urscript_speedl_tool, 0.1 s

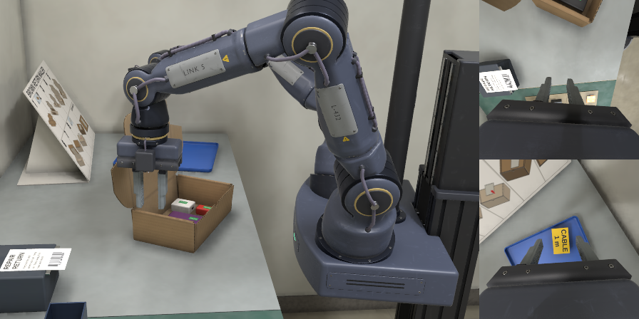R -300 540 1704, -35 93 14, 39 1 92, 67. L -150 452 944, 0 100 0, 100 0 -8, 31. Base. Camera 632, 1 36 93, 100 -4 0

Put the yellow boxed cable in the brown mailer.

speedl(in_tool([-0.055, 0.001, 0.142, 0.02, 0.00, -0.04]), a=5) # right
rq_move(93) # right
speedl(in_tool([0.000, 0.000, 0.000, 0.00, 0.00, 0.00]), a=5) # left
rq_move(184) # left
set_base([0.000, 0.000, 0.00])
